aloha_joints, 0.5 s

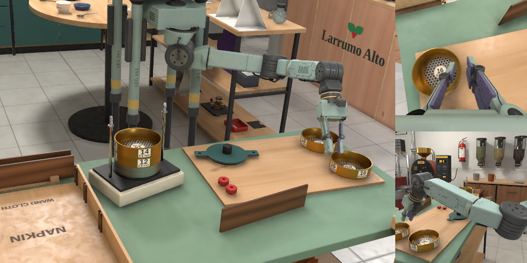R joints -59 87 71 72 93 69 8, 926 212 87, 58 -20 -79, -32 -95 0, 24. Torso joints 617. Base. Camera 2047 -870 805, -80 43 -42, 44 90 8
[-1.037, 1.526, 1.245, 1.261, 1.631, 1.213, 0.136, 0.20, 0.617, 0.000, 0.000, 0.000]

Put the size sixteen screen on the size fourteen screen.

[-1.055, 1.470, 1.283, 1.292, 1.667, 1.163, 0.136, 0.20, 0.617, 0.000, 0.000, 0.000]
